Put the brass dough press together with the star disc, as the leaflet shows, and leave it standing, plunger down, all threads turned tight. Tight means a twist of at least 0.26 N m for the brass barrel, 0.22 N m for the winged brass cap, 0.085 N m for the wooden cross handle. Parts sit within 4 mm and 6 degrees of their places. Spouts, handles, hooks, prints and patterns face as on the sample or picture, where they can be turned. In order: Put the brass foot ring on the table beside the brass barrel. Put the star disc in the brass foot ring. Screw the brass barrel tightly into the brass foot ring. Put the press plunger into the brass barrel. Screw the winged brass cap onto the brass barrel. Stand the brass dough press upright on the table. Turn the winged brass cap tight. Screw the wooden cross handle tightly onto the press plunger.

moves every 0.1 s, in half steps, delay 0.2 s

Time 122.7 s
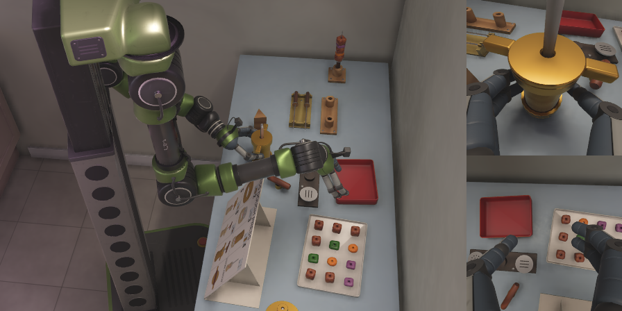C550 R560867535550587501502500400074t500454645i512545647m488545646e448824503 L503899595589546498498500400055t500536645i512464647m488464647e389817607

L417452499499492508500t500513501i500487500m500487500
L431444499499484518500
L460440500498478526500
L486442500495474530500
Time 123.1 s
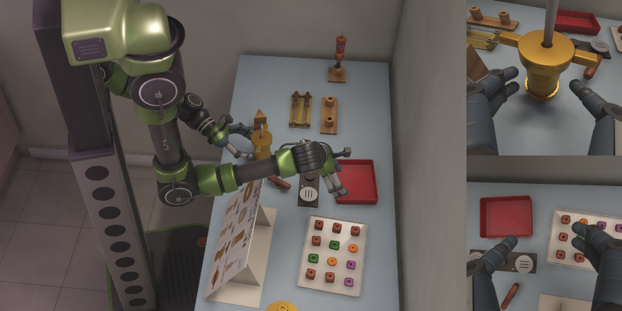C550 R560867535550587501502500400074t500454645i512545647m488545646e448824503 L492893595587549501501500400077t500548646i512453647m488454647e376810608

L500448502494474527500t500501500
L508456499494474523500
L510462498493476521500
L513466494493476521500
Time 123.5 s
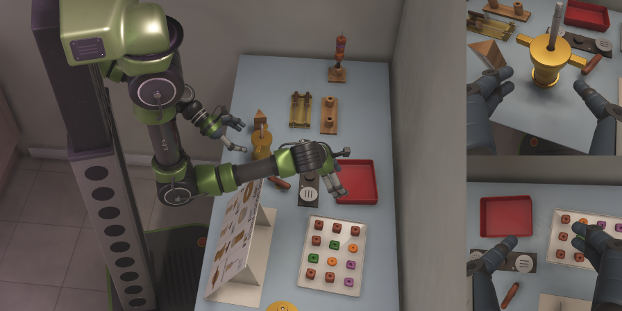C550 R560867535550587501502500400074t500454645i512545647m488545646e448824503 L489884595575565512517499401082t500550646i512451647m488451647e372806626

L515472496490472523500
L521474497490468525500
L524478500490464527500
L528480500488464526500
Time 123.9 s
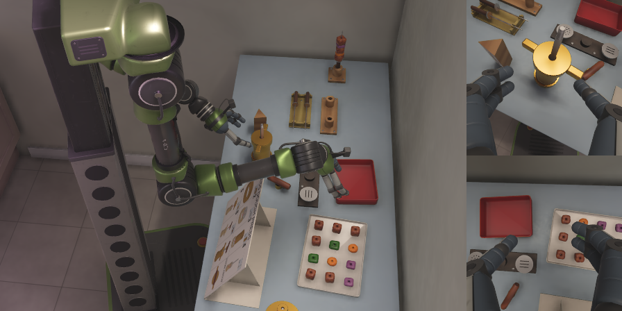C550 R560867535550587501502500400074t500454645i512545647m488545646e448824503 L491879595566573518529497404083t500550646i512451647m488451647e376807632

L528484500488464526500
L528486500486462526500
L527488498486462524500
L525490498484464524500
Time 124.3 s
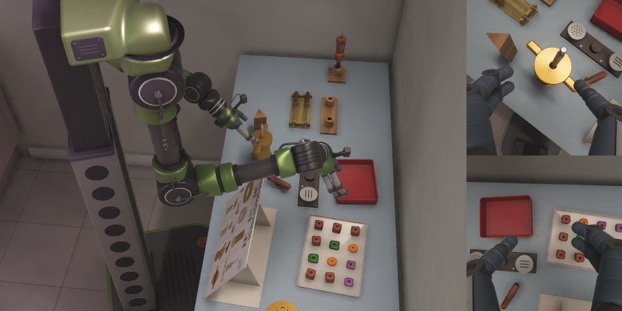C550 R560867535550587501502500400074t500454645i512545647m488545646e448824503 L496876595547585525551497414083t500550646i512451647m488451647e383812629

L523494497482466524500
L522496499480466523500
L522498499480464521500
L520500499479464521500
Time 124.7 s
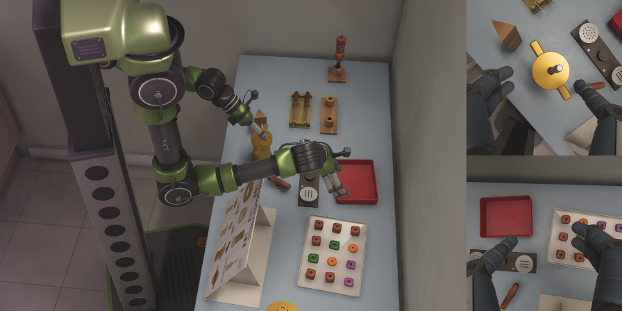C550 R560867535550587501502500400074t500454645i512545647m488545646e448824503 L500875594531592524566497425083t500550646i512451647m488451647e391817624

L518502501479466519500
L516504500479468519500
L514504502483474516500
L510504502486480512500
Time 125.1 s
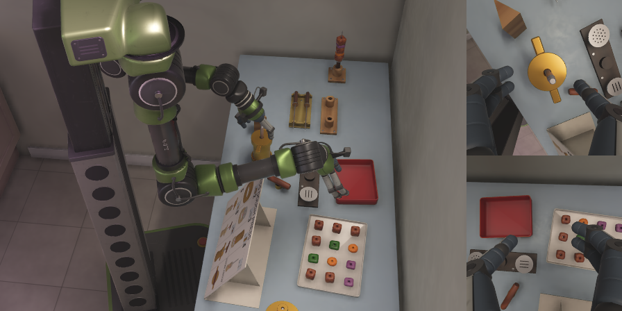C550 R560867535550587501502500400074t500454645i512545647m488545646e448824503 L504876594513598516582498443083t500550646i512451647m488451647e398820618

L506502501491486507500
hold
hold
hold
